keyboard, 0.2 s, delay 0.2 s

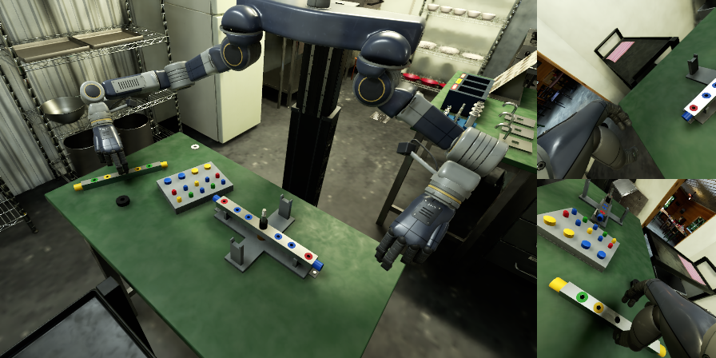R -455 621 778, 0 100 -1, 51 -1 -86, 48, tips 15 16 124, 24 78 126, 7 78 125, -10 40 66, -21 39 60. L 275 468 349, -1 100 0, 75 1 66, 37, tips 15 -21 125, 23 -72 125, 6 -73 125, -10 -40 66, -21 -39 59. Base. Camera 1527, 4 64 77, 100 -6 0

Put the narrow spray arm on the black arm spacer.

R> a2 f17 x11 thumb 0 6 0 index 0 -6 0 middle 0 -5 0
